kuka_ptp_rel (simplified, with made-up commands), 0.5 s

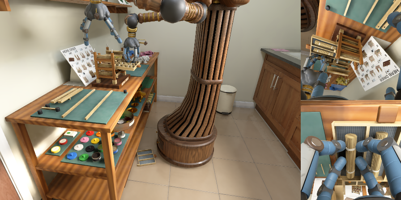R joints 18 84 -93 115 79 -91 65, 525 75 968, 6 -2 -100, 84 54 4, 34, tips 0 -28 179, 26 1 177, 1 26 178, -27 -1 178. L joints 66 90 -71 96 103 -98 -91, 674 405 1181, 5 -25 -97, 56 81 -18, 180, tips 0 100 179, 146 0 157, 0 -99 179, -145 0 158. Torso joints 334. Base. Camera 427 1475 1302, -3 -90 -44, -100 4 0

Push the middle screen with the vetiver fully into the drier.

R: PTP_REL {A1 -2.58, A2 3.41, A3 2.35, A4 2.18, A5 1.34, A6 -2.14, A7 4.44}
R: GRIP(36.7)
R: SET_thumb({thumb_x 0.0, thumb_y -1.0, thumb_z 0.0})
R: SET_index({index_x 1.3, index_y -0.3, index_z 1.0})
R: SET_middle({middle_x 0.3, middle_y 2.0, middle_z -0.1})
R: SET_ring({ring_x -1.3, ring_y 0.4, ring_z 1.1})
L: PTP_REL {A1 0.01, A2 0.13, A3 0.14, A4 -0.08, A5 0.15, A6 -0.11, A7 -0.03}
L: GRIP(179.8)
SET_torso({t1 -2.1})
